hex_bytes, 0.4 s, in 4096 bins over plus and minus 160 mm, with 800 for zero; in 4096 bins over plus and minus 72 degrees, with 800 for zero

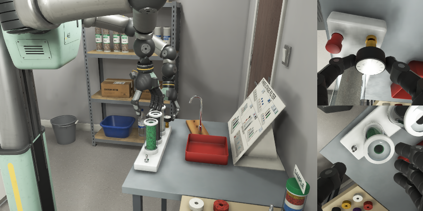R -41 354 926, 4 100 3, 72 -4 70, 65, tips 0 -42 145, 23 40 147, 0 40 146, -23 40 147. L 44 495 1178, -4 94 -35, 100 0 -10, 33, tips 0 27 144, 23 -95 136, 0 -24 146, -23 -94 136. Base. Camera 1429, 0 34 94, 100 0 0

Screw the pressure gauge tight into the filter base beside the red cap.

8008008008008008007D18008008008008008008008008008008008007ED81980E9E480CD35DB880080080080084682280080E7F980085D835800800800
